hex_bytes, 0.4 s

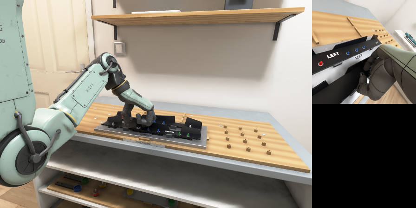R -58 275 629, -4 100 2, 98 4 18, 8, tips 22 36 128, 24 75 130, 8 52 88, -14 49 78. Base. Camera 312, 1 27 96, 100 -3 0

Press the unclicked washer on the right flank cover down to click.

8037E27F4800800800FA880082F8018017CA802800800800800800800800800800
